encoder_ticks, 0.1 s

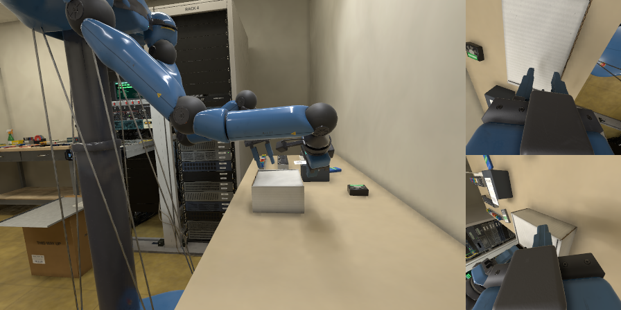R joints 3 37 55 44 -93 -13, 647 -96 122, 1 69 -72, 20 -71 -68, 0. L joints -27 12 106 -6 -104 -66, 507 25 133, 27 -3 -96, -96 1 -27, 38. Torso joints 763. Base. Camera 545 -862 304, -17 97 -16, 99 16 -6
2087,2469,2673,2548,986,1905,0,1746,2187,3254,1984,869,1292,38,763,0,0,2048

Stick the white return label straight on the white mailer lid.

2052,2464,2730,2472,942,1825,0,1825,2124,3319,1983,959,1216,38,763,0,0,2048
